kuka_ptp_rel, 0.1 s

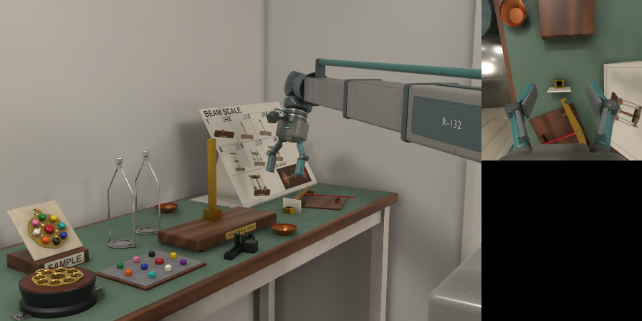R joints 39 92 228 234 16 -104 -125, 764 -510 115, 1 33 -94, 100 -4 0, 76. Torso joints 626. Base. Camera -23 765 385, 58 -80 -16, -81 -59 0

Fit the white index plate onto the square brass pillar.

PTP_REL {A1 1.14, A2 -0.95, A3 7.5, A4 7.5, A5 2.28, A6 -1.69, A7 -0.69}
